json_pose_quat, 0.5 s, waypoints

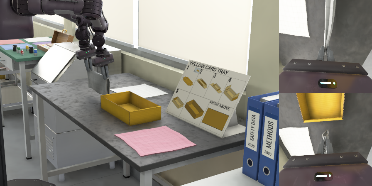R 490 -177 951, 17 0 -99, -99 -1 -17, 7. L 489 41 952, 17 0 -99, -99 -1 -17, 9. Base. Camera -511 -2257 1523, 48 83 -28, 86 -50 0
{"right": {"position": [0.490, -0.177, 0.951], "rotation": [0.061, -0.707, 0.702, -0.061], "gripper": 0.007}, "left": {"position": [0.489, 0.041, 0.952], "rotation": [0.060, -0.707, 0.702, -0.059], "gripper": 0.009}, "base": [0.000, 0.000, 0.000]}

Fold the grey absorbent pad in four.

{"right": {"position": [0.483, -0.177, 0.942], "rotation": [0.076, -0.706, 0.701, -0.074], "gripper": 0.004}, "left": {"position": [0.482, 0.041, 0.942], "rotation": [0.075, -0.706, 0.701, -0.072]}}
